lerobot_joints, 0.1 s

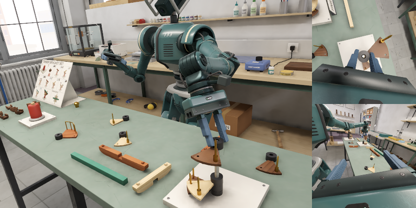R joints -2 33 25 129 -59 82 -67, 325 -194 275, 17 98 -7, 92 -13 36, 110. L joints 64 62 -38 52 -144 88 56, 489 715 188, 10 51 -86, 98 -21 0, 32. Torso joints 459. Base. Camera 901 1071 498, -51 -78 -35, -82 57 -8
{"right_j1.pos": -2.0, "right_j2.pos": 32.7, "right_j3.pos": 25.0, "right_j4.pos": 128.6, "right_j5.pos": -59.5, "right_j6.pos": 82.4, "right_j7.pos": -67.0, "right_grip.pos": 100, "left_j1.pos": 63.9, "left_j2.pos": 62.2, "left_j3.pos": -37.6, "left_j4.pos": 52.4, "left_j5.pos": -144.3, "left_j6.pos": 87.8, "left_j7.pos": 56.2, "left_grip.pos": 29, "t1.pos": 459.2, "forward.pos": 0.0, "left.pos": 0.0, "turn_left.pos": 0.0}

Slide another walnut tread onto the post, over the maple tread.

{"right_j1.pos": -2.0, "right_j2.pos": 32.7, "right_j3.pos": 24.9, "right_j4.pos": 128.6, "right_j5.pos": -59.5, "right_j6.pos": 82.4, "right_j7.pos": -67.0, "right_grip.pos": 100, "left_j1.pos": 59.4, "left_j2.pos": 62.1, "left_j3.pos": -37.6, "left_j4.pos": 52.1, "left_j5.pos": -143.0, "left_j6.pos": 83.8, "left_j7.pos": 58.4, "left_grip.pos": 19, "t1.pos": 459.2, "forward.pos": -0.1, "left.pos": 0.2, "turn_left.pos": 0.0}
